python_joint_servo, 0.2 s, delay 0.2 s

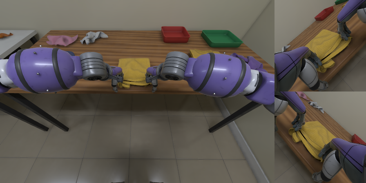R joints 100 41 -81 112 41 -69 59, 542 -69 36, 1 0 -100, 96 28 1, 50, tips 15 14 124, 21 79 125, 4 79 125, -13 80 122. L joints 112 45 -96 114 43 -63 68, 542 94 37, 1 0 -100, -97 23 -1, 50, tips 14 -14 124, 21 -79 125, 4 -79 126, -13 -79 122. Torso joints 343. Base. Head 0 52. Camera 185 0 436, 62 0 -78, 0 -100 0
right.servo_j([1.751, 0.713, -1.419, 1.958, 0.713, -1.209, 1.034])
right.gripper.move(0.050)
right.move_thumb(0.015, 0.014, 0.124)
right.move_index(0.021, 0.079, 0.125)
right.move_middle(0.004, 0.079, 0.125)
right.move_ring(-0.013, 0.080, 0.122)
left.servo_j([1.954, 0.777, -1.669, 1.983, 0.750, -1.106, 1.192])
left.gripper.move(0.050)
left.move_thumb(0.014, -0.014, 0.124)
left.move_index(0.021, -0.079, 0.125)
left.move_middle(0.004, -0.079, 0.126)
left.move_ring(-0.013, -0.079, 0.122)
torso.move(0.343)
base.move(0.000, 0.000, 0.000)
head.move(0.000, 0.902)

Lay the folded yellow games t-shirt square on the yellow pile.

right.servo_j([1.756, 0.711, -1.415, 1.959, 0.710, -1.213, 1.034])
right.gripper.move(0.047)
right.move_thumb(0.015, 0.017, 0.124)
right.move_index(0.021, 0.076, 0.125)
right.move_middle(0.004, 0.077, 0.125)
right.move_ring(-0.013, 0.077, 0.122)
left.servo_j([1.957, 0.775, -1.665, 1.983, 0.745, -1.108, 1.194])
left.gripper.move(0.046)
left.move_thumb(0.015, -0.017, 0.124)
left.move_index(0.021, -0.076, 0.125)
left.move_middle(0.004, -0.076, 0.126)
left.move_ring(-0.013, -0.076, 0.122)
head.move(-0.002, 0.902)
